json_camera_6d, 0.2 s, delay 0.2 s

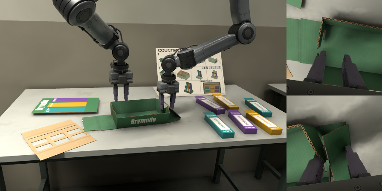R 114 50 1137, -3 94 34, 96 -7 28, 46. L -100 11 1050, -3 94 35, 96 -7 28, 34. Base. Camera 481, 3 -94 -34
{"right": {"position": [0.114, 0.050, 1.137], "rotation": [-0.286, -0.333, 0.899, 0.958, -0.072, 0.278], "gripper": 0.046}, "left": {"position": [-0.100, 0.011, 1.050], "rotation": [-0.288, -0.340, 0.895, 0.957, -0.074, 0.280], "gripper": 0.034}, "base": [0.000, 0.000, 0.000]}

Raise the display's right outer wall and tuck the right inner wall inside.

{"right": {"position": [0.114, 0.051, 1.138], "rotation": [-0.284, -0.335, 0.898, 0.958, -0.068, 0.277], "gripper": 0.040}, "left": {"position": [-0.100, 0.011, 1.050], "rotation": [-0.288, -0.341, 0.895, 0.957, -0.074, 0.280], "gripper": 0.034}, "base": [0.000, 0.000, 0.000]}
